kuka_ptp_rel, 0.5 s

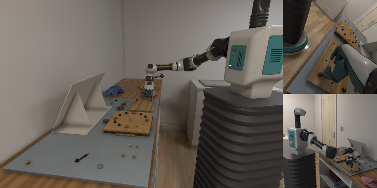R joints 0 69 81 106 -82 -87, 342 -507 57, 1 1 -100, 27 96 1, 13, tips 17 27 106, 17 67 108, 6 43 74, -10 40 66, -21 39 59. Torso joints 391. Base. Camera 635 620 434, -18 -94 -28, -98 19 0

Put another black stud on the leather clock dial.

PTP_REL {A1 3.43, A2 -3.25, A3 -7.75, A4 -3.51, A5 -3.78, A6 -5.67}
GRIP(13.8)
